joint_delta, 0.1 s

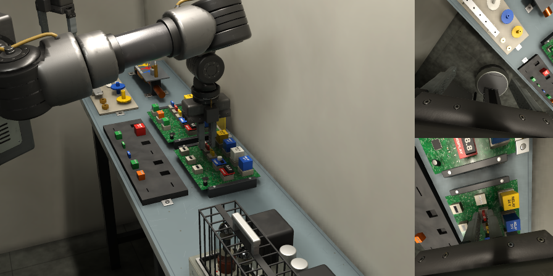R joints 99 28 -120 89 -65 8 -88, 565 -258 904, 0 0 -100, 86 -52 0, 16. L joints 122 28 -123 92 -72 28 151, 565 267 1086, 0 0 -100, 0 -100 0, 110. Torso joints 756. Base. Camera -451 -1056 1619, 69 54 -48, 61 -79 -2

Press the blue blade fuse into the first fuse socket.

R508502502505494505501500 B500500500
